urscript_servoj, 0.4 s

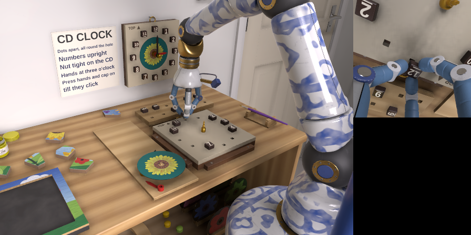R joints -17 23 -20 98 11 61 -93, 517 20 60, 0 3 -100, 6 100 3, 18, tips 0 -15 146, 16 9 146, -16 8 147. Torso joints 378. Base. Camera -166 559 489, 71 -53 -46, -58 -81 3
servoj([-0.3022, 0.3932, -0.3512, 1.7105, 0.1884, 1.0667, -1.6301])
rq_move(222)
set_thumb([0.000, -0.015, 0.146])
set_index([0.016, 0.009, 0.146])
set_middle([-0.016, 0.008, 0.147])
set_torso([0.378])
set_base([0.000, 0.000, 0.0000])

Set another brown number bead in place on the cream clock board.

servoj([-0.3061, 0.4061, -0.3576, 1.7236, 0.1992, 1.0446, -1.6335])
rq_move(249)
set_thumb([0.000, -0.014, 0.145])
set_index([0.010, 0.009, 0.144])
set_middle([-0.009, 0.007, 0.144])
set_base([0.000, 0.000, 0.0001])
